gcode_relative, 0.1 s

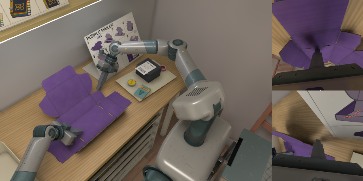R 681 -245 30, 3 53 -85, -27 -81 -52, 0. L 558 44 19, -3 -68 -73, 100 -6 2, 0. Base. Camera 10 509 1097, 33 -60 -73, -81 -57 10

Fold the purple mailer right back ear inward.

T2 G91 G1 X0.0 Y0.0 Z0.0 A0.0 B0.0 C0.0 S0.4
